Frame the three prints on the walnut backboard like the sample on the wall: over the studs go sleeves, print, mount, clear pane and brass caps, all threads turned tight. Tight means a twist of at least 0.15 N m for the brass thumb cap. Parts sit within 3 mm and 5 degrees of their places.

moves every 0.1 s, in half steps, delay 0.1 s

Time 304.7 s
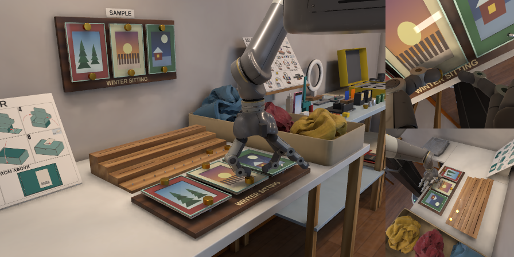C515 R543590458507600502598493521032t500470659i530625657m500525660r470625657e589445495

R515510461e502530502
R487510459t500498503e471534506
R465510479e455522509
R460508505e453508507
R476508530e472498502
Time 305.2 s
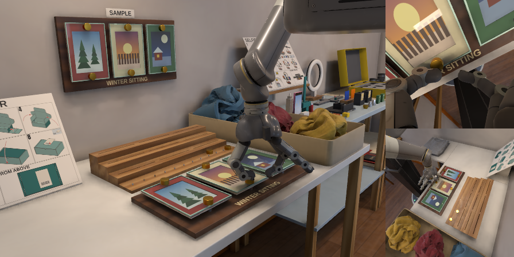C515 R540590452508600501598492521029t500474658i530625657m500525660r470625657e585449496

R501508542e500486500
R528508532e520492495
R543510509t500496503e530500496
R538510481e518516497
R517510459t500499503e498528502
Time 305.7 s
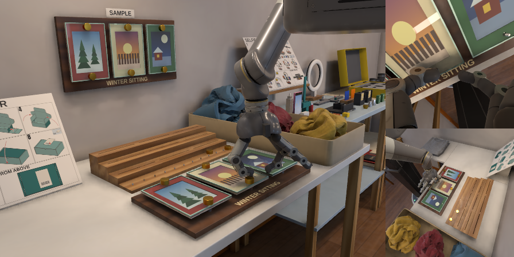C515 R545590456507600502598493521031t500471658i530625657m500525660r470625657e591446495

R485510459t500498503e469528508
R464508477t500498503e447522508
R461508507e456512505
R474508532t500495503
R503508540
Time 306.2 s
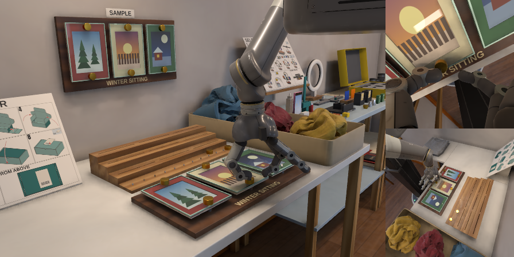C515 R539590454508600501598492521028t500474658i530625657m500525660r470625657e585449496

R528508534t500495503
R539508509t500496503e528502496
R538510481e526518498
R517510461t500500502
R491510459
